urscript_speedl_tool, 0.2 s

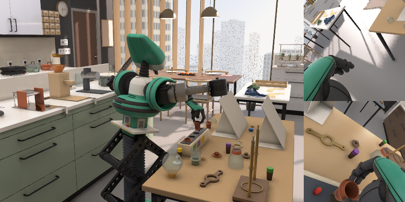R 291 528 1812, 1 100 0, 77 -1 -63, 34, tips 15 22 124, 24 70 125, 6 73 126, -10 42 56, -22 42 51. L -7 295 2385, 0 100 0, -82 0 -57, 96, tips 15 12 123, 21 -106 124, 4 -106 125, -13 -107 122, -28 -104 102. Base. Camera 1470, 0 21 98, 100 0 0

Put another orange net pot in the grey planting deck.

speedl(in_tool([-0.022, -0.014, 0.054, 0.01, 0.03, 0.29]), a=5) # right
rq_move(204) # right
set_thumb([0.000, 0.000, 0.000]) # right
set_index([0.000, 0.000, 0.000]) # right
set_middle([0.000, 0.000, 0.000]) # right
set_ring([0.000, 0.000, 0.000]) # right
set_little([0.000, 0.000, 0.000]) # right
speedl(in_tool([0.000, 0.000, 0.000, 0.00, 0.00, 0.00]), a=5) # left
rq_move(0) # left
set_thumb([0.000, 0.000, 0.000]) # left
set_index([0.000, 0.000, 0.000]) # left
set_middle([0.000, 0.000, 0.000]) # left
set_ring([0.000, 0.000, 0.000]) # left
set_little([0.000, 0.000, 0.000]) # left
set_base([0.000, 0.000, 0.00])
